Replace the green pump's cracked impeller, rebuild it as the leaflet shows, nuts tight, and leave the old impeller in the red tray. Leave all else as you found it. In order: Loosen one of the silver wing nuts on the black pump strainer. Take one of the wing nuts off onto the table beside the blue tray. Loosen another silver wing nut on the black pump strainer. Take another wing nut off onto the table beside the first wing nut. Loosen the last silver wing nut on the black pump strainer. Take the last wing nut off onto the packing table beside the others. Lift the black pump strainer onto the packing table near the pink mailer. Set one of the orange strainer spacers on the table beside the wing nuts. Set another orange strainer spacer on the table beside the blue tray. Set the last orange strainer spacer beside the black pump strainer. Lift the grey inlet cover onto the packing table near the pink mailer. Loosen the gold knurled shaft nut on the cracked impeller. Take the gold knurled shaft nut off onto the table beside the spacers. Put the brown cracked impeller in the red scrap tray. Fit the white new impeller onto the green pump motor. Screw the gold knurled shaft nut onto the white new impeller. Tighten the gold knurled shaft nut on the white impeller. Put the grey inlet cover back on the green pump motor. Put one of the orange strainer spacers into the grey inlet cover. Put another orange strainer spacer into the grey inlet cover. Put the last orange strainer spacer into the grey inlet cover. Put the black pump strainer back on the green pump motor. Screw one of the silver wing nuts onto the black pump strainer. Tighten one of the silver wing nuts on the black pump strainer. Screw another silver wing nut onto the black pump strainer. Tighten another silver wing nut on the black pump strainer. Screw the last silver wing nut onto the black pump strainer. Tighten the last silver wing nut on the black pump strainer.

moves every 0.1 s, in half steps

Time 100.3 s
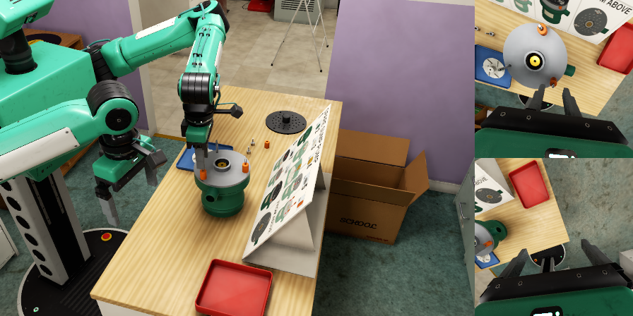C538 R450640391500600500455500410110e367606356 L479665455500600500489500401037e479605548

hold
hold
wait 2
L500498504
hold
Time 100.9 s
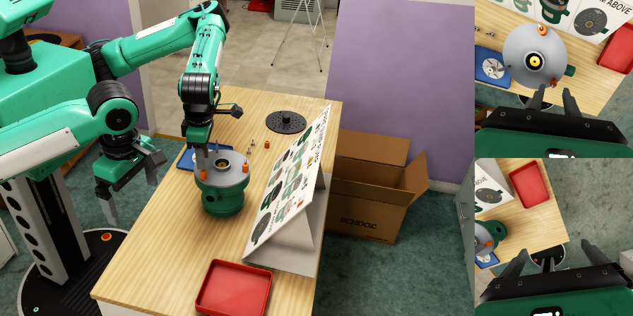C538 R450640391500600500455500411110e367606356 L479665456500600500489500401037e479606548

L500500504
hold
hold
hold
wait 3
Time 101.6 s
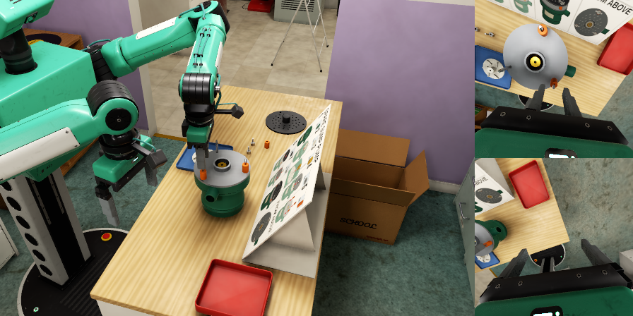C538 R450640391500600500455500411110e367606356 L479665456500600500489500401037e479606549

L496516502
L496534502
L496548502
L498548502500502500500e508520494
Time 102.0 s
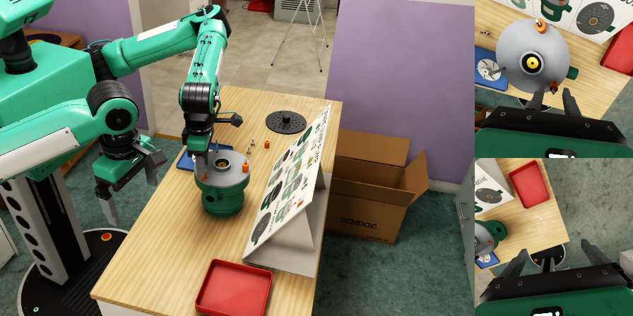C538 R450640391500600500455500411110e367606356 L479673456500600500489500401037e481609548

L498540502
L498526502
L498512502
hold
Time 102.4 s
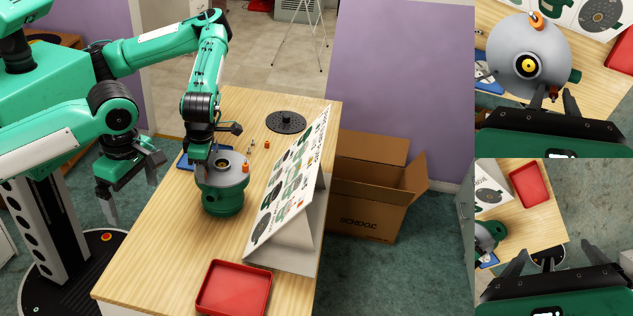C538 R450640391500600500455500411110e367606356 L479678456500600500488500401037e481611548

hold
L498498502500500500464
hold
hold
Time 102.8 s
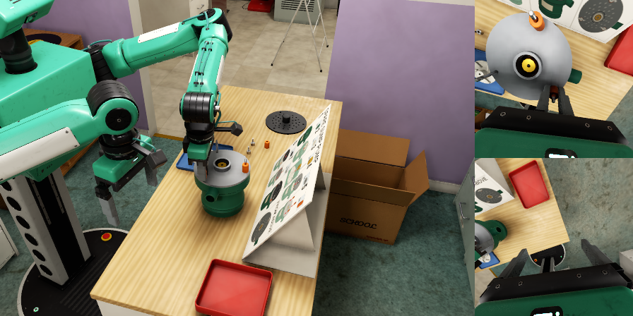C538 R450640391500600500455500411110e367606356 L479678456500600500488500401017e481611548

L498500502
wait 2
L498482502
L498462502
L498452502
